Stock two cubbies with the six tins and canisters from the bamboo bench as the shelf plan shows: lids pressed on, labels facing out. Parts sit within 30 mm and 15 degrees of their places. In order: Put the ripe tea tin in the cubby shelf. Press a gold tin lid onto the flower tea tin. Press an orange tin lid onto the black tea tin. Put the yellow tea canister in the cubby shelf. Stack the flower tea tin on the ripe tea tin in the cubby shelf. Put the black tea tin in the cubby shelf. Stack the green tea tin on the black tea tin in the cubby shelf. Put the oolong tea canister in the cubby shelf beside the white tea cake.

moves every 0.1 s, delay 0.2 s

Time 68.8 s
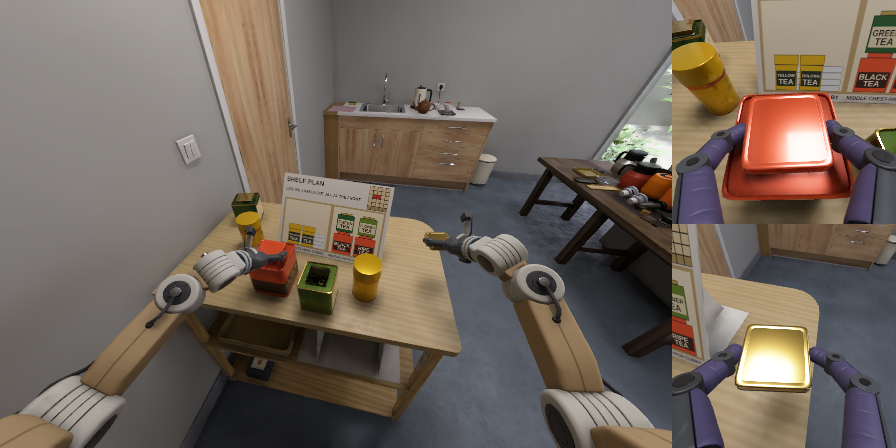C538 R583618381499558582600500501065t500451646i500532647e591605270 L449627377515557581598500481075t500548646i500456646e410604270 E500538

hold
L500499499
L500501499
L500504499
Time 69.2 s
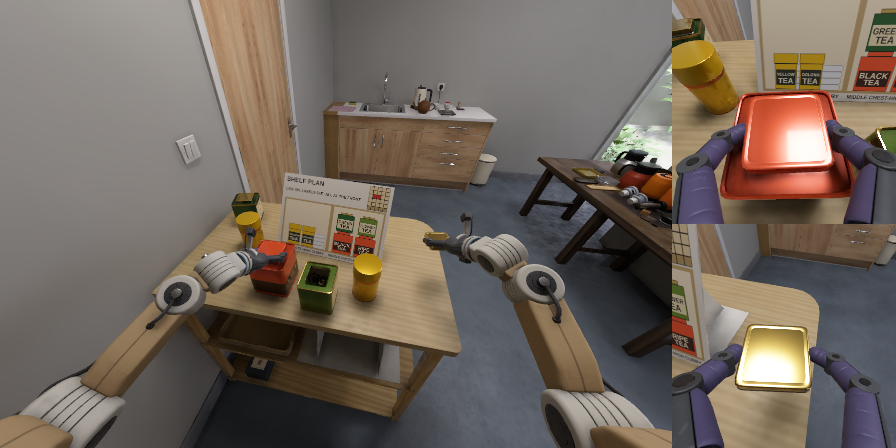C538 R583618381499558582600500501065t500451646i500532647e591605270 L449627377515557581598500481075t500548646i500456646e410604270 E500538

L500505499
L500508498500500500500
L500510498
L499511498
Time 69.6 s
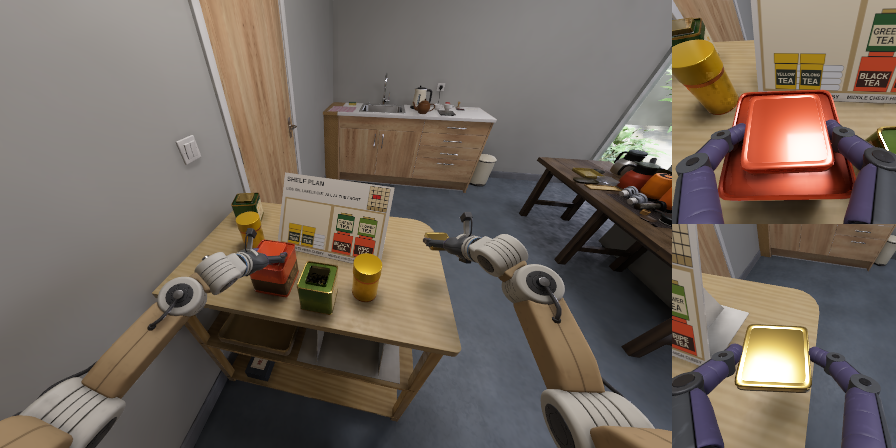C538 R583618381499557582600501501065t500451646i500532647e591605270 L449628378515556582598500481075t500548646i500456646e410604270 E500538

L500511498
hold
L500511498
hold
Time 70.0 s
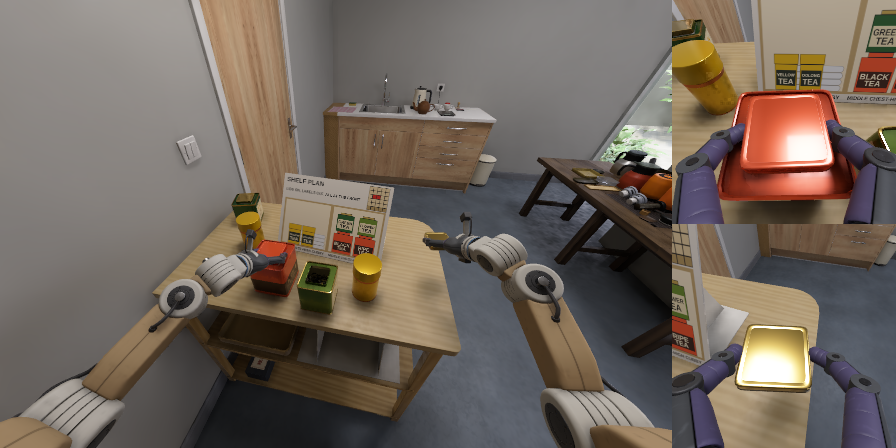C538 R583618382499558582600501501065t500451646i500532647e591605271 L449629378516555582598500481075t500548646i500456646e410604270 E500538

hold
L499507499
L499503499
L499502499
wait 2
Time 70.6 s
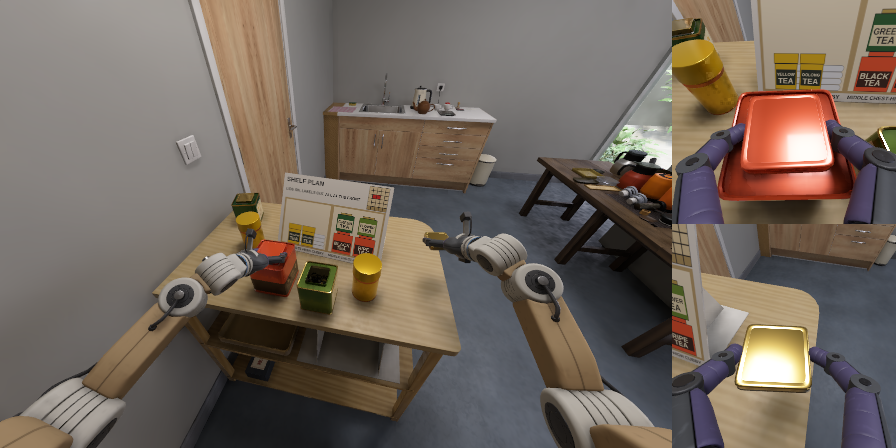C538 R583618382499558582600501501065t500451646i500532647e591605271 L449628378515556581598500481075t500548646i500456646e410604270 E500538

L500499498500500500500
L500496498t500476497i500534493
Ri500458482 L500495499501500499500t500492500i500512499
Lt500501500i500499500
Lt500503500i500497500
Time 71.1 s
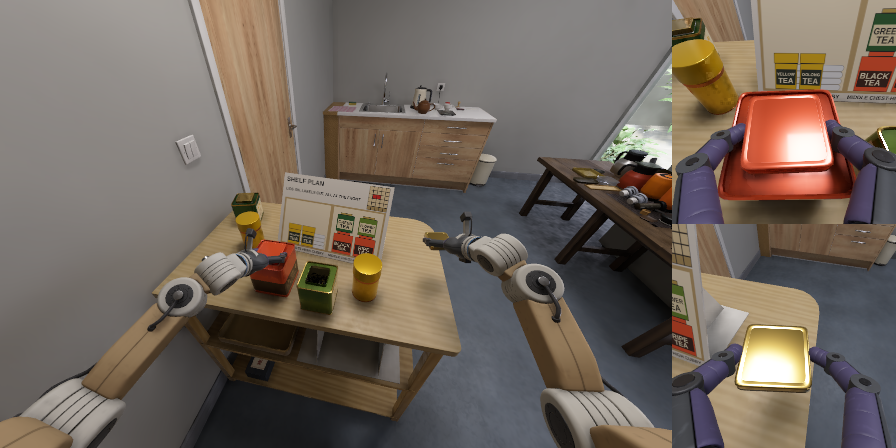C538 R583618381499558582600500501065t500451646i500532647e591605270 L449628377516556581598500481076t500548646i500456646e410604269 E500538

Lt500505500i500496500
Lt500507500i500492500
Lt500505500
Lt500501500i500495500
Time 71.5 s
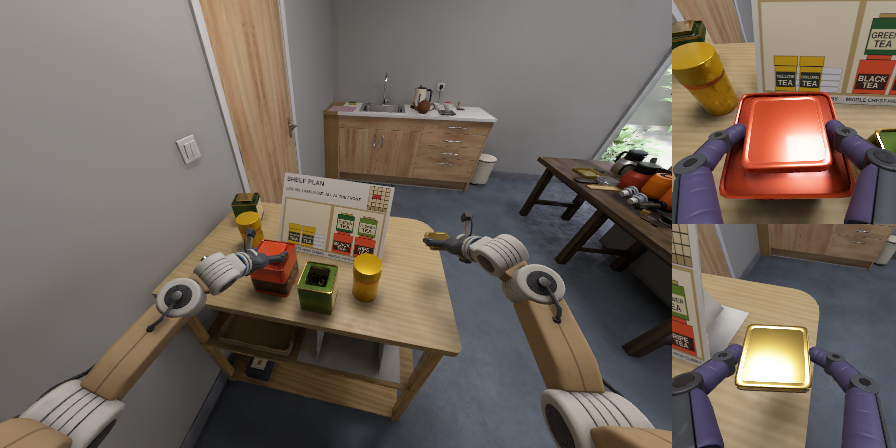C538 R583618381499558582600500501065t500450646i500532647e591605270 L449627377516555582598499481083t500552646i500452646e410604269 E500538

Lt500498500i500499500
hold
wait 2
L499493496
L498486494
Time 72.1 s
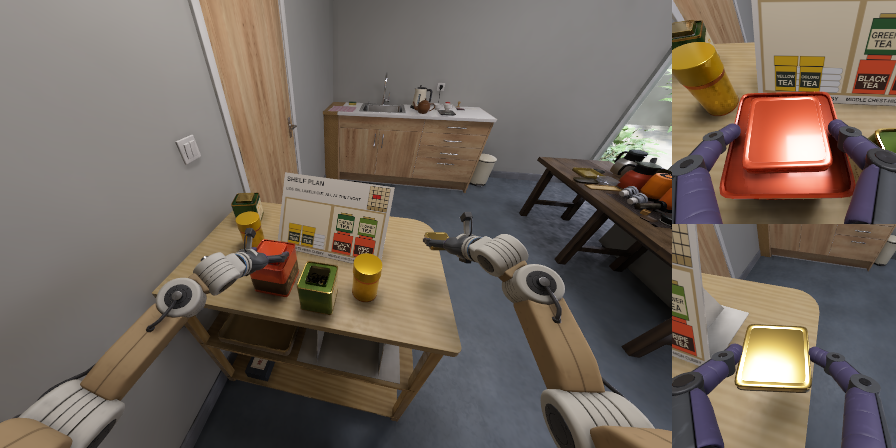C538 R583618381499558582600500501065t500450646i500532647e591605270 L449627377516556582598499481091t500554646i500447646e410604269 E500538

L495479490500499500500
L490476487499497500500t500506500i500494500
L480478483499494500500t500512500i500488500e493500495
L471485481499491500500
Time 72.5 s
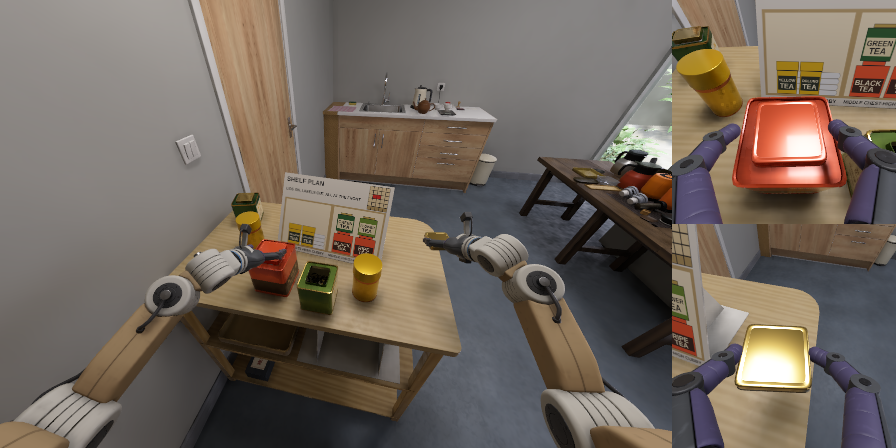C538 R583618381499558582600500501065t500450646i500532647e591605270 L447620373514556582599499483092t500555646i500446646e409605267 E500538

L462495480499488500500
L456505481498485500500
L451510481498483500500e477498481
L451510481498483500500e474494482
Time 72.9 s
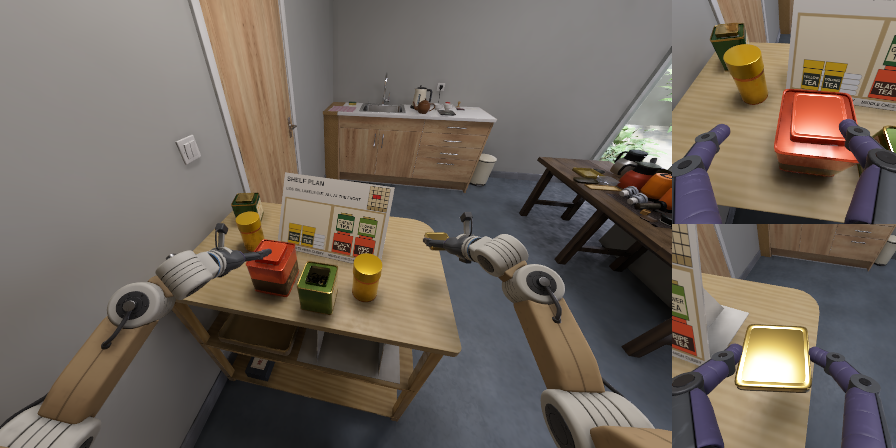C538 R583618381498558582600501501065t500450646i500532647e591605270 L431618365500557582600499501114t500566646i500435646e403606260 E500538

L451510480498482500500e475492482
L451511480498482500500e477491484
L452511480498483500500e478490486
L450511480498483500500e479489487
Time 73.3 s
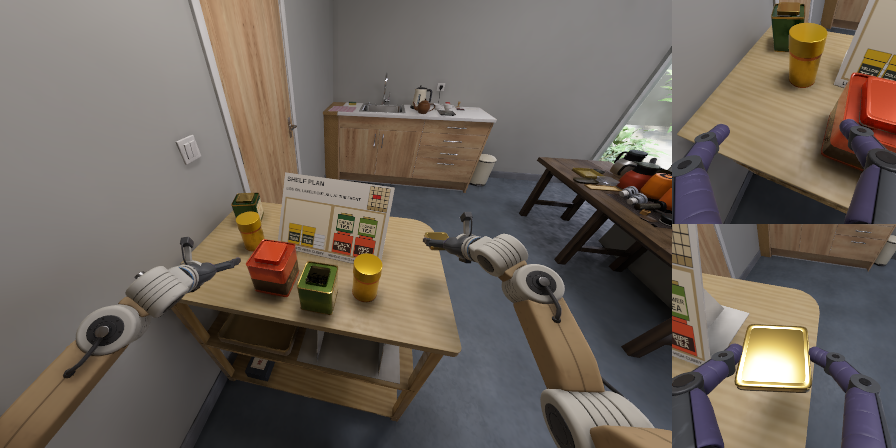C538 R583618381499558582600500501065t500450646i500532647e591605270 L407624356478560577596499529114t500566646i500435646e393603252 E500538

L450510481498483500500
L451510481499482500500
L452511481499482500500
L453510481498483500500
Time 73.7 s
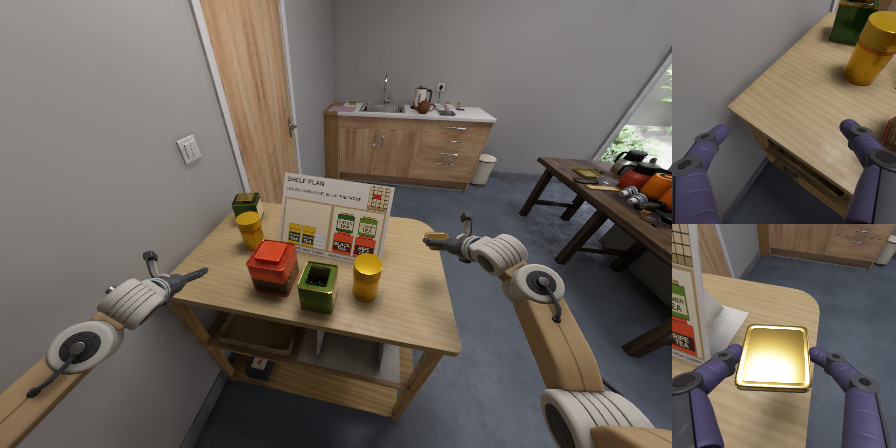C538 R583618381499558582600500501065t500450646i500532647e591605270 L387628349462562569587499550114t500566646i500435646e385599245 E500538

L455509482498484500500e500501494
L460509484498486500500e501501497
L469506488499489500500
L478504491499492501500
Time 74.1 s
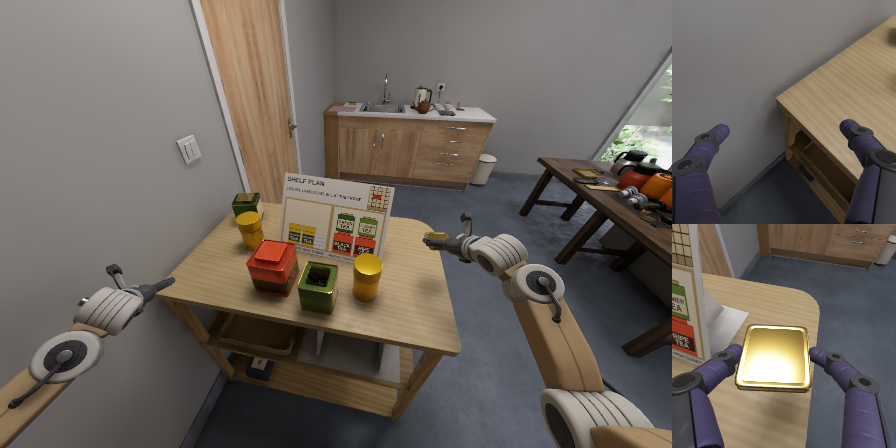C538 R583618381499558582600500501065t500450646i500532647e591605270 L366634340447564555572500570114t500566646i500435646e384599241 E500538

L489501494
L497499498500498500500
hold
L501498499
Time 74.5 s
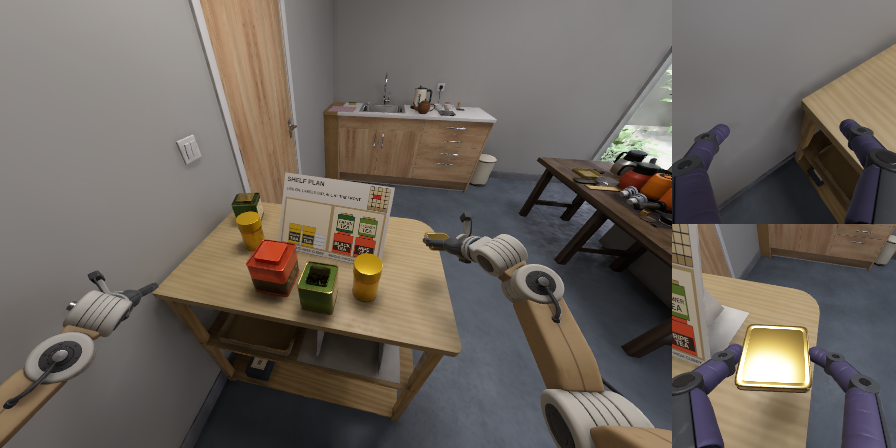C538 R583618381499558582600500501065t500450646i500532647e591605270 L361635339444564552568500574114t500566646i500435646e384599241 E500538

R501498499 L501497499
R501493499e487499501 L501493499e509503502
R500485499e475493501 L501485499e520503503
R500478498e471486502 L501478499e525498505
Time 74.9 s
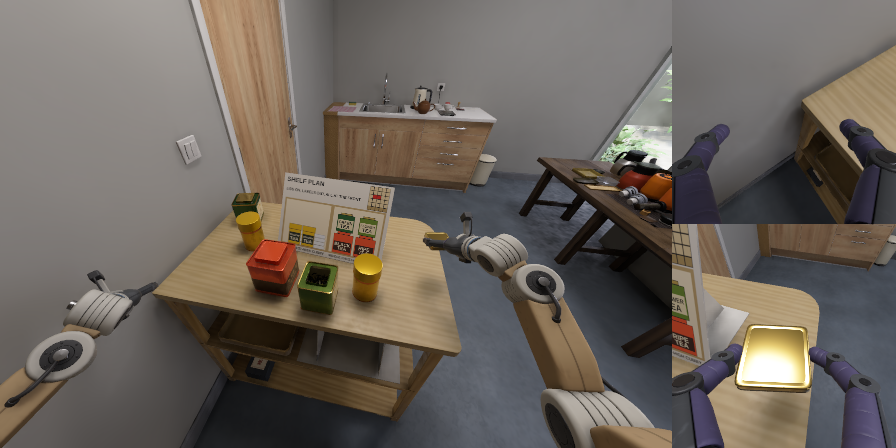C538 R583618381498558582600500502065t500450646i500532647e589607270 L361634339444565552567500574114t500566646i500435646e385601241 E500538

R501474498e472481503 L500474499e524494508
R501474499e475480504 L500474499500500501500e523492509
R500476499e480479504 L501476499e522490510
R501480499e482479502 L501479499e525490511
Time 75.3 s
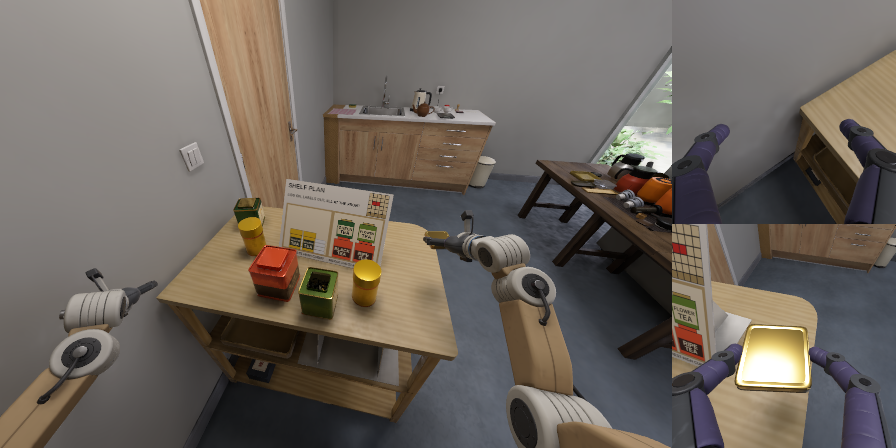C538 R583616381498558582600501502065t500450646i500532647e576608271 L361633339444565552568500574114t500566646i500435646e397609243 E500538

R501483499e482479501 L500483499e532491512
Re484485501 Le533496513
Le521500509
L501499498
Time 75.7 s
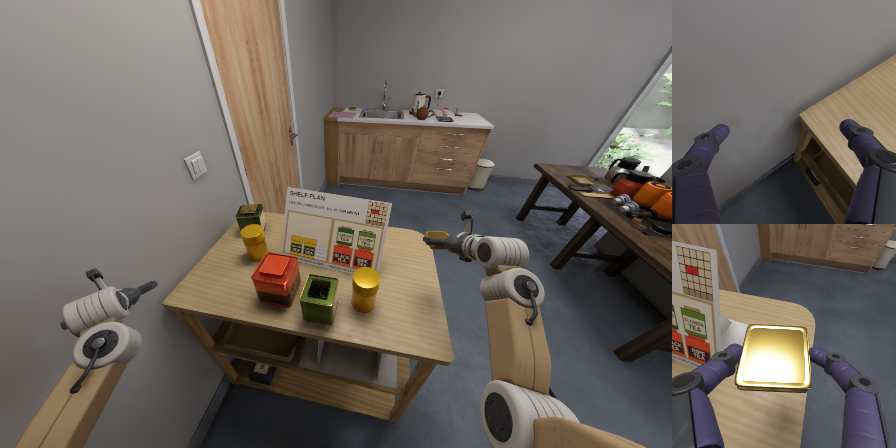C538 R583618381498558582600501502065t500450646i500532647e568607271 L361635339444565552568500573114t500566646i500435646e410613248 E500538

hold
hold
hold
B500497500
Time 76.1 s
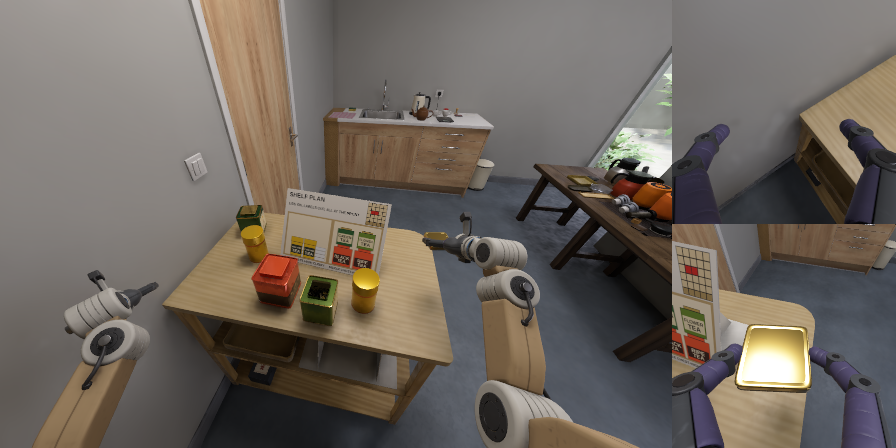C538 R583618381499558582600500501065t500450646i500532647e568607271 L361635339443564552568500574114t500566646i500435646e411613248 E500538

B501492501
B502486501
B502480501
B503474502
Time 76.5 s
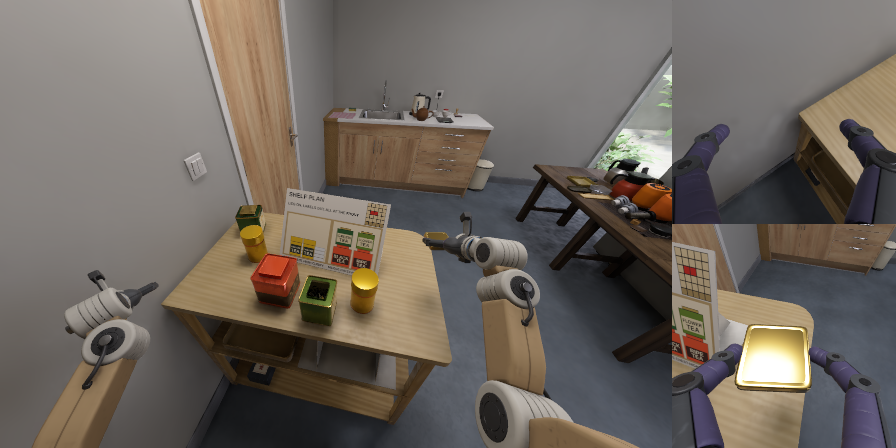C538 R583618381499558582600500501065t500450646i500532647e568607271 L362635339444564552568500574114t500566646i500435646e411613248 E500538

B503469502
B504463502
B505458503
B505452503
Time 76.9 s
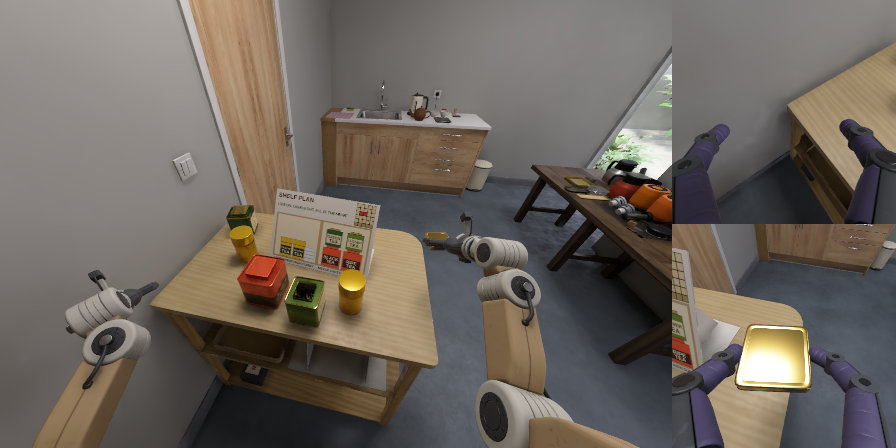C538 R583618382499558582600500501065t500450646i500532647e568607272 L362635339443564552568500574114t500566646i500435646e412613248 E500538

R503499499 B505449503
B506444504
B507440504
B507436504
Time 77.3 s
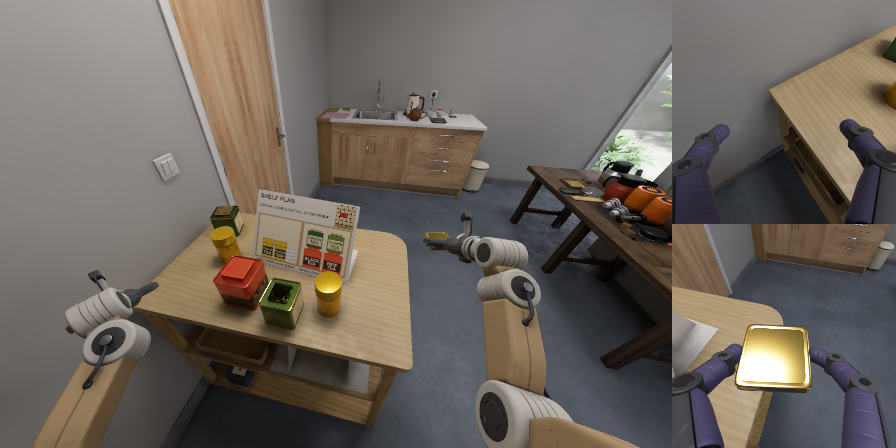C538 R583618381499558582600500501065t500450646i500532647e568607271 L361635339443564552568500574114t500566646i500435646e411613248 E500538

B507435504
B508431505
B508430505
B508427505
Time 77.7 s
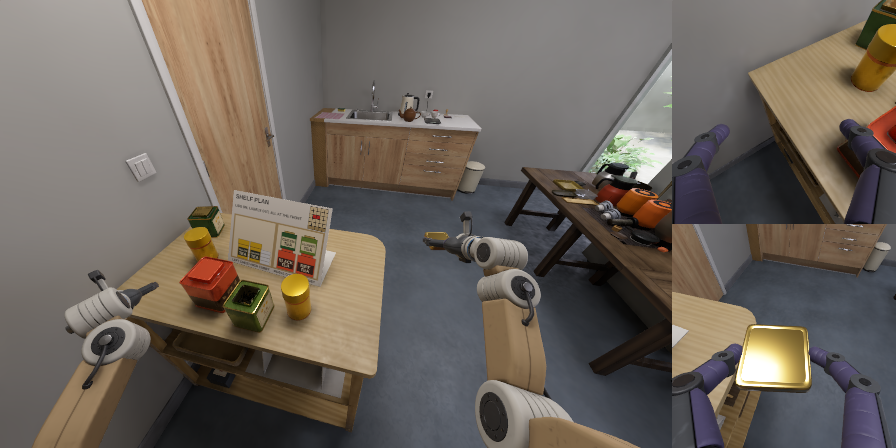C538 R583618381499558582600500501065t500450646i500532647e568607271 L361635339443564552568500574114t500566646i500435646e411613248 E500538

B508428505
B508428505
B508427505
B508428504
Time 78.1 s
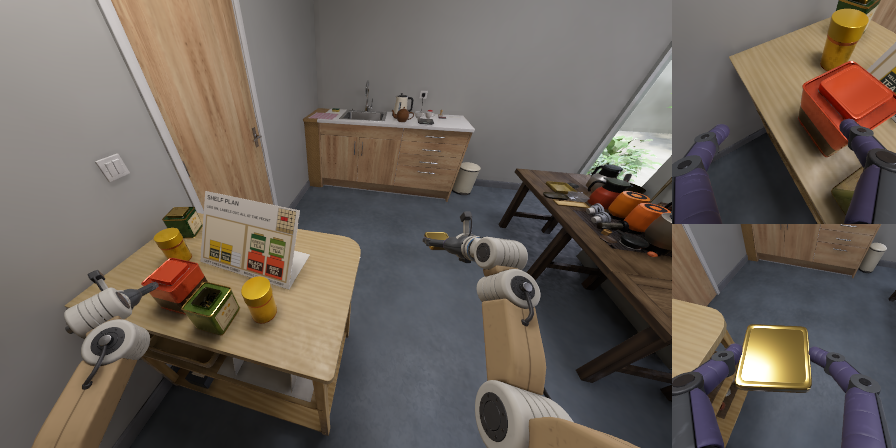C538 R583618381499558582600500501065t500450646i500532647e564607271 L361635339443564552568500574114t500566646i500435646e407613248 E500538

B508429504
B508430505
B507434505
B507436504
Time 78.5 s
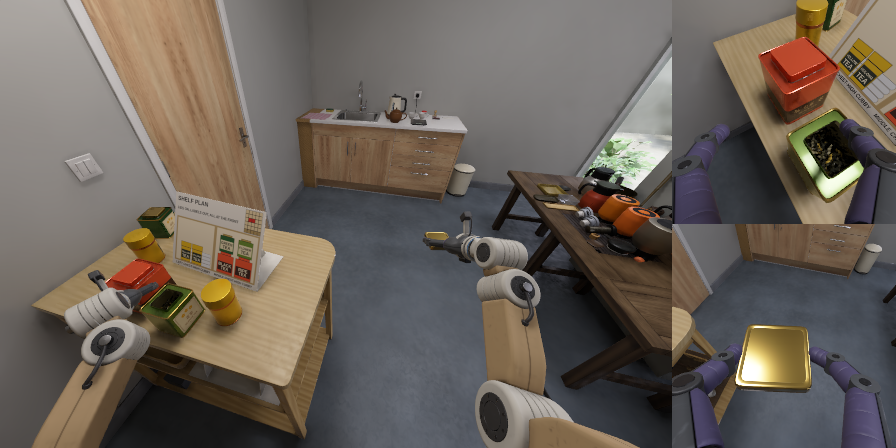C538 R583618381499558582600501501065t500450646i500532647e564607271 L361635339443564552568500574114t500566646i500435646e407613248 E500538

B507438504
B506443504
B506445504
B505451503
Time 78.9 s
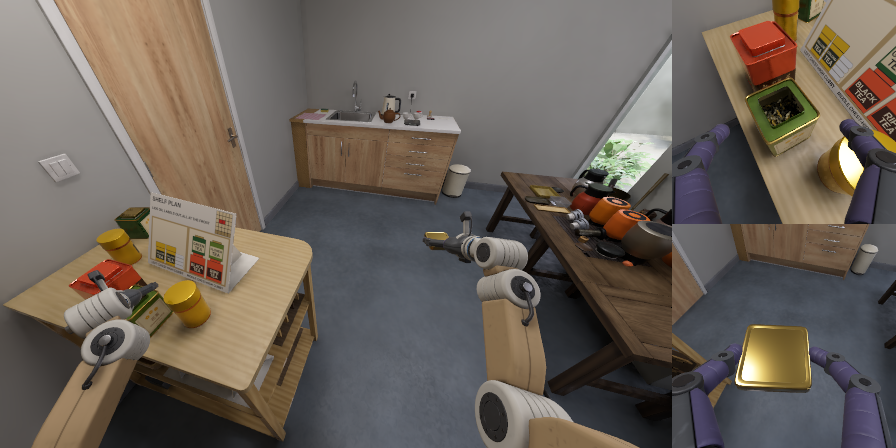C538 R583618381499558582600500501065t500450646i500532647e568607271 L361635339443564552568500574114t500566646i500435646e411613248 E500538

B504457503
B504462502
B504467502
B503473502
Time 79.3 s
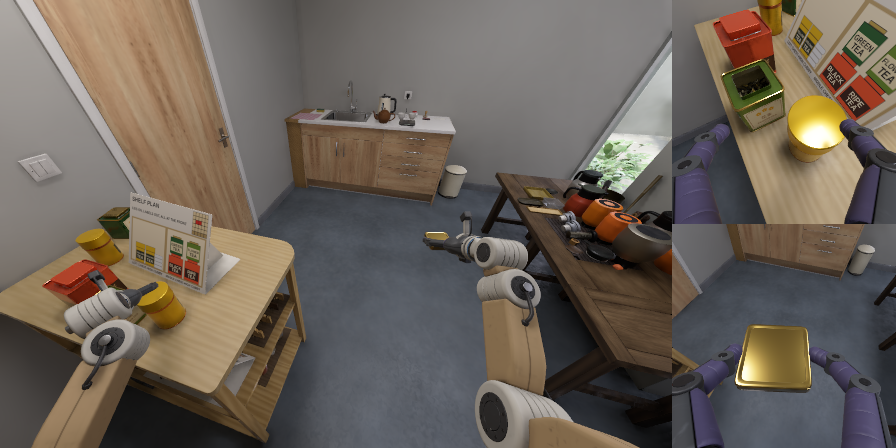C538 R583618381499558582600501501065t500450646i500532647e565607271 L361635339443564552568500574114t500566646i500435646e409613248 E500538

B502478502
B502483501
B501490500
hold
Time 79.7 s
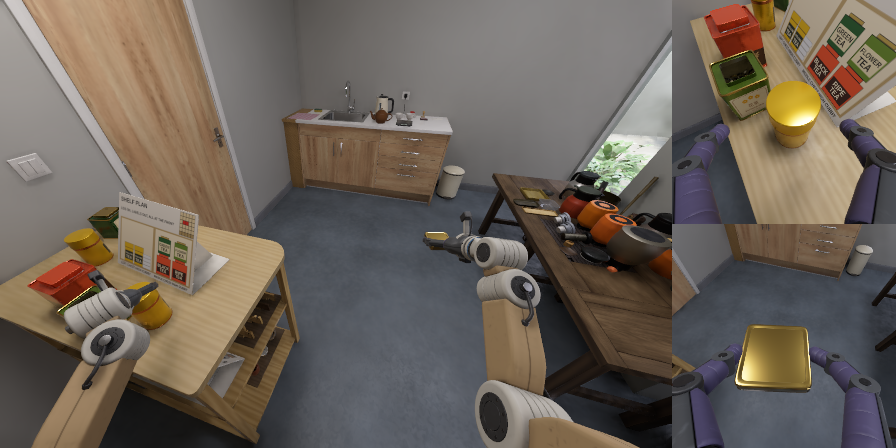C538 R583618381499558582600501501065t500450646i500532647e567607271 L361635339443564552568500574114t500566646i500435646e410613248 E500538

hold
hold
hold
hold
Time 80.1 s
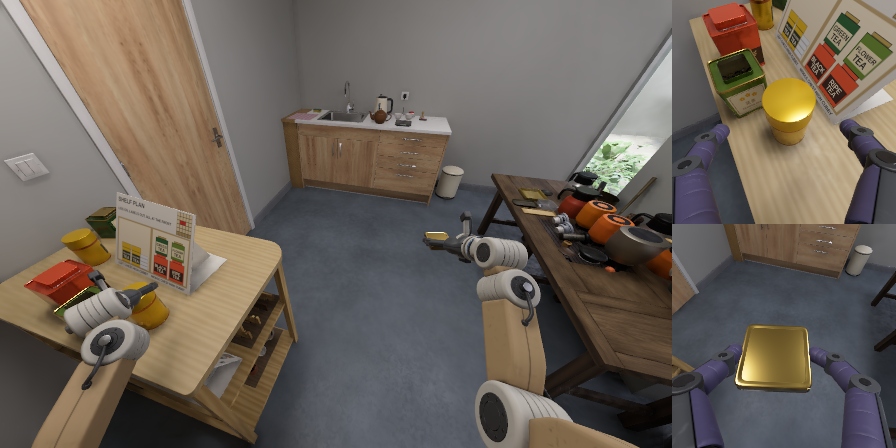C538 R583618381499558582600500501065t500450646i500532647e568607271 L361635339443564552568500574114t500566646i500435646e411613248 E500538

hold
L499502501
L496507504500501500500
L492514508500502500500
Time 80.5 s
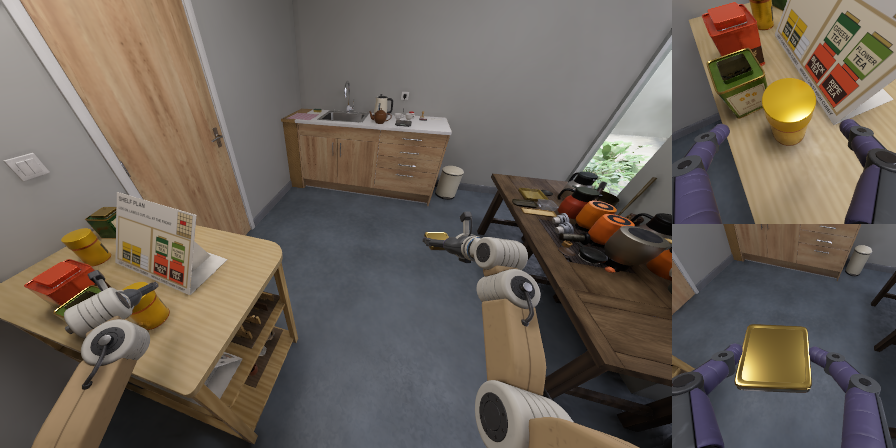C538 R583618381499558582600500501065t500450646i500532647e568607271 L361636340444564552568500574114t500566646i500435646e411613248 E500538

L490521512500503500500
L489526514501503500500
L488529515501503500500
L488527514501503500500
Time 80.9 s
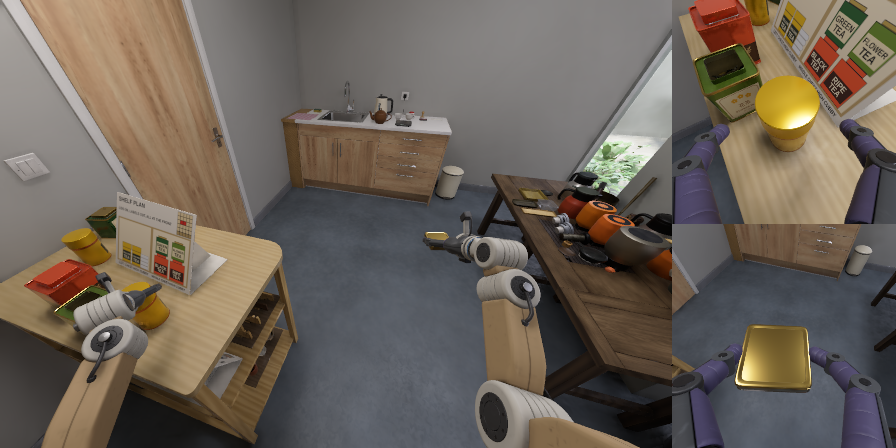C538 R583618381499558582600500501065t500450646i500532647e568607271 L356645345445565553570500572114t500566646i500435646e415613252 E500538

L490522511
L493518508
L494513505
L496510503500501500500
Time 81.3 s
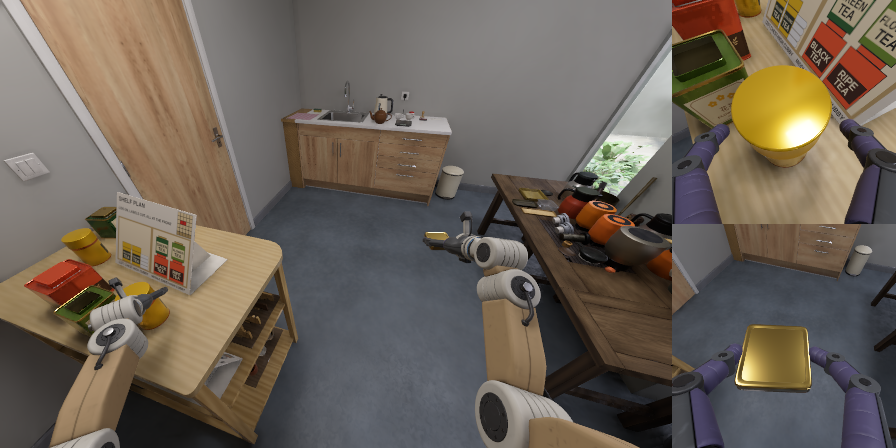C538 R583618381499558582600500501065t500450646i500532647e568607271 L352656350447564555572500570114t500566646i500435646e414611258 E500538

L498506502
L499503500
hold
hold
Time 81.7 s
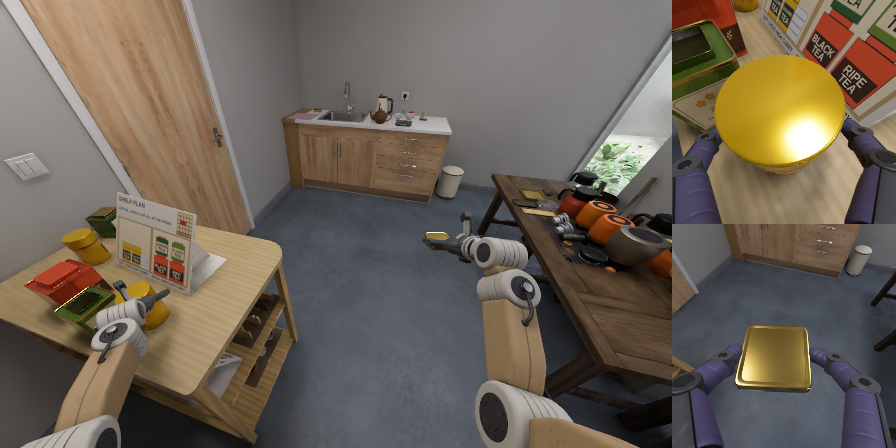C538 R583618381499558582600500501065t500450646i500532647e568607271 L350660352447564555572500569114t500566646i500435646e413610260 E500538

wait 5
L502497499
hold
L501498499
hold
Lt500493500i500505500
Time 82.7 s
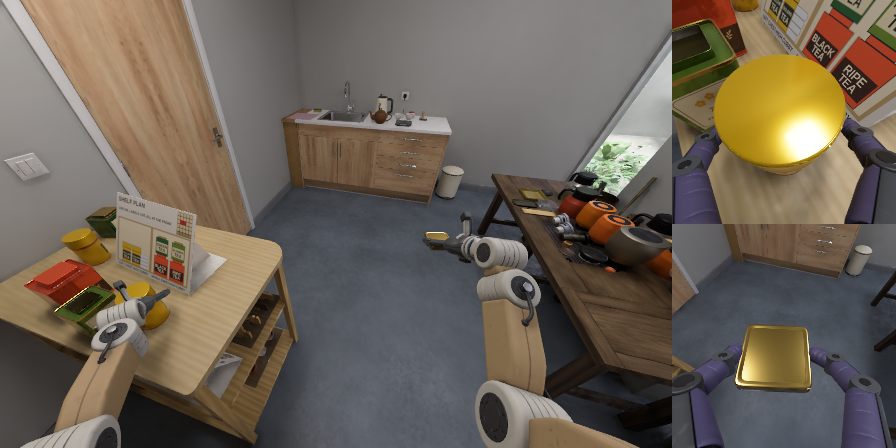C538 R583618381499558582600500501065t500450646i500532647e568607271 L351660352447564555572500569113t500565646i500436646e413610260 E500538

hold
Li500505500
Li500505500
Li500506500
Lt500499500i500506500
Lt500498500i500506500
Lt500497500i500506500
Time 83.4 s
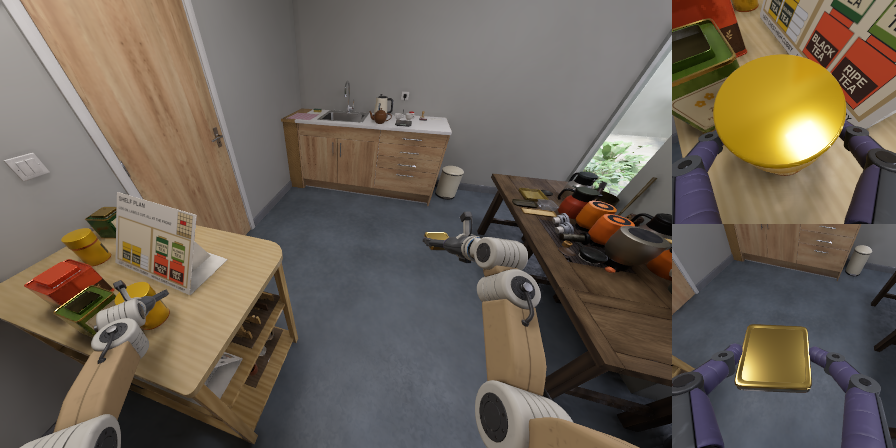C538 R583618381499558582600500501065t500450646i500532647e568607271 L351660352447564555572500569098t500559646i500444646e413610260 E500538

Lt500496500i500506500
Lt500496500i500506500
Lt500496500i500506500
Lt500497500i500501500
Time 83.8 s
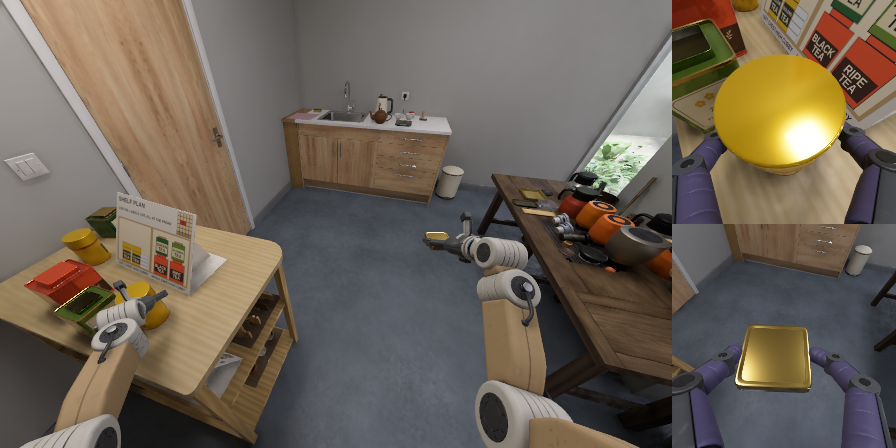C538 R583618381499558582600500501065t500450646i500532647e568607271 L351660352447564555572500569088t500555646i500450646e413610260 E500538

Lt500496500
Lt500496500
Lt500496500
Lt500496500
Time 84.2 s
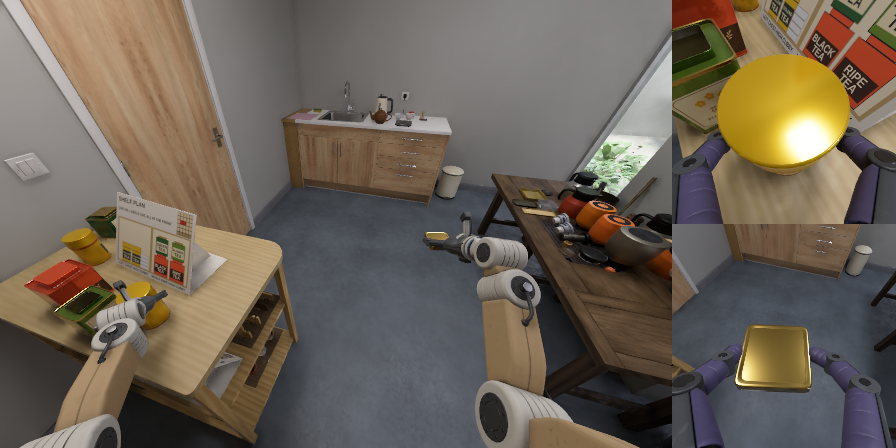C538 R583618381499558582600500501065t500450646i500532647e568607271 L351660352447564555572500569082t500550646i500452646e413610260 E500538

hold
Lt500497500i500508500
Lt500486499i500524498
Lt500475497i500539493
L501497498t500471495i500542490
L501494499t500468494i500543489
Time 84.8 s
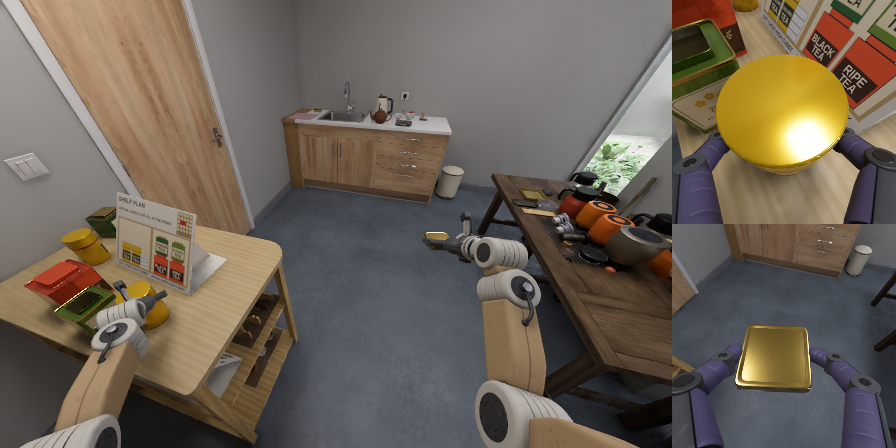C538 R583618381499558582600500501065t500450646i500532647e568607271 L351660352447564555572500569075t500547646i500455646e413610260 E500538

L500487499
L500479499e496499498
L502473499500501500500e495500497
L506469501500502500500
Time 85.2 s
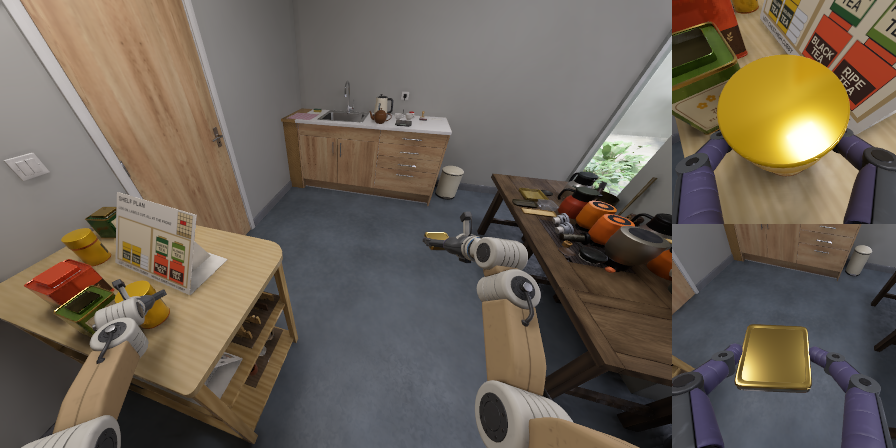C538 R583618381499558582600500501065t500450646i500532647e568607271 L350656352447564555572500569074t500546646i500455646e413610259 E500538

L514471504500505500500
L524477508500510500500
L533486511500513500500
L540495514500516500500
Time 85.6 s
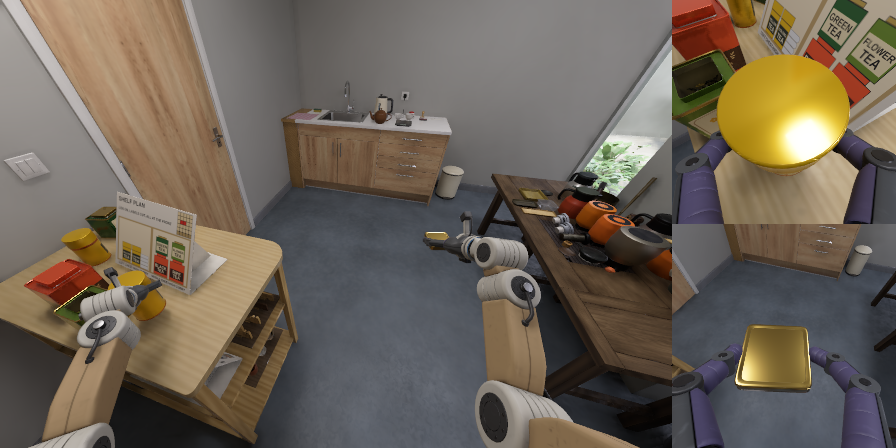C538 R583618381499558582600500501065t500450646i500532647e568607271 L355645353451565558576500565074t500546646i500455646e414611257 E500538

L545500516501518500500e510502499
L546501516501519500500e508501501
L546501516500519500500
L548501517500520500500
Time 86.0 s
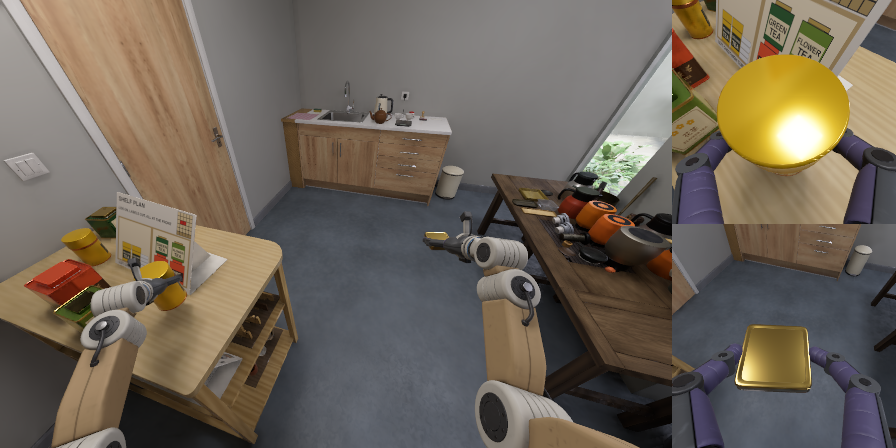C538 R583618381499558582600500501065t500450646i500532647e568607271 L372644360466564568589500545074t500546646i500455646e418612256 E500538

L547501517501520500500
L546501517501519500500
L546501517500519499500
L546501517500519499500
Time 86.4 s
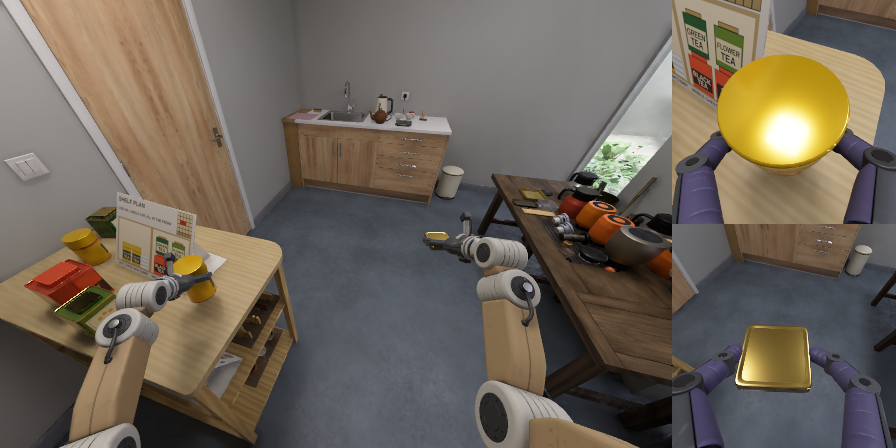C538 R583618381499558582600500501065t500450646i500532647e568607271 L393645368486564575599501517074t500546646i500455646e422612260 E500538

L545500516500519499500
L543500515500518500500
L537500513500516500500
L527500510500512499500
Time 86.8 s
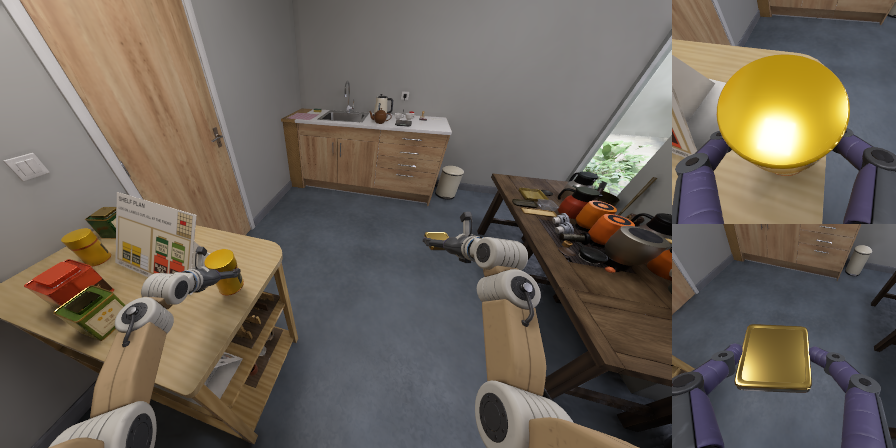C538 R583618381499558582600500501065t500450646i500532647e568607271 L416647377510565576599501486074t500546646i500455646e424609267 E500538

L518499506500508499500
L510498502
L504498500501502500500
hold
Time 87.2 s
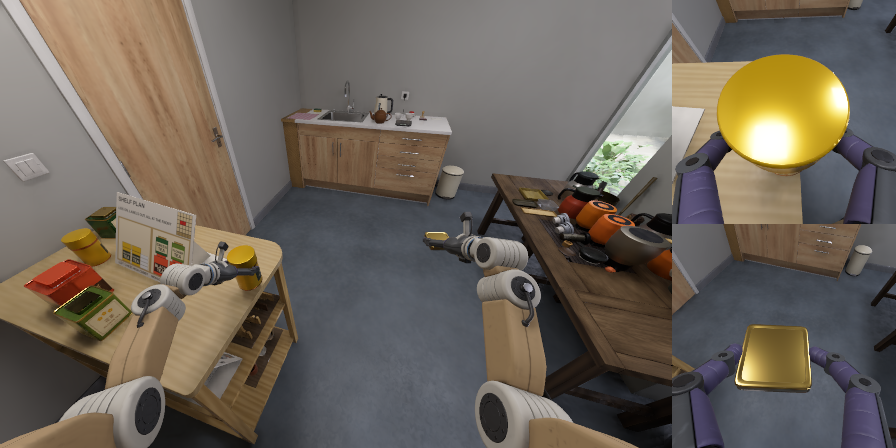C538 R583618381499558582600500501065t500450646i500532647e568607271 L424647381520565574596500474074t500546646i500455646e424606272 E500538

L500498498500500500500
hold
hold
B499502500
